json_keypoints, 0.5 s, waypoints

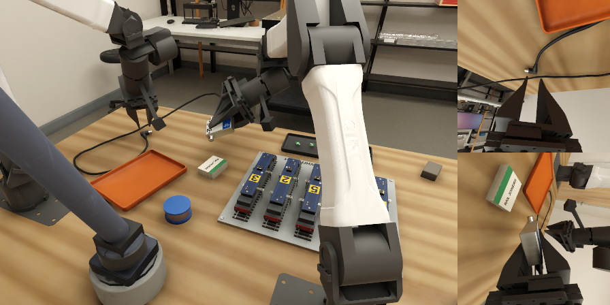R 351 24 76, -42 77 -48, -46 27 85, 19. L 339 221 55, 34 36 -87, -72 69 0, 23. Camera -186 -238 393, 77 33 -54, 39 -92 -1
{"right": {"points": [401.0, -68.3, 132.9, 359.7, 19.2, 59.3, 341.5, 29.8, 92.6]}, "left": {"points": [298.0, 177.7, 159.1, 323.9, 235.9, 55.2, 354.7, 206.3, 55.1]}}

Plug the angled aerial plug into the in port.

{"right": {"points": [401.2, -68.5, 132.9, 357.5, 20.4, 63.4, 344.0, 28.3, 88.3]}, "left": {"points": [308.9, 185.6, 120.0, 331.8, 246.1, 16.7, 364.5, 218.9, 16.8]}}
